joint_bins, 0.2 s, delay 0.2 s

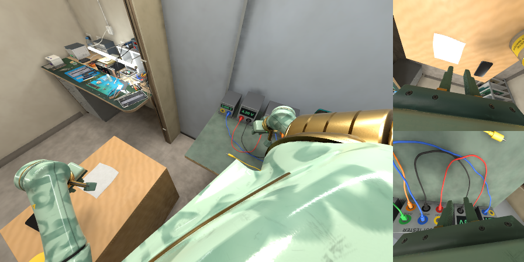R joints -39 28 43 122 62 -90 54, 212 -557 123, 30 -26 -92, 67 74 1, 25. L joints 21 -2 -11 100 29 -122 78, 502 207 143, 36 19 -91, -48 88 -1, 26. Torso joints 431. Base. Head -40 52. Camera 95 -49 661, 47 -40 -78, -64 -77 0

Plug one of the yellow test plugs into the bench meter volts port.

121 129 123 135 133 137 105 52 128 128 128 128 128 128 128 60 128 128 128 128 128 128
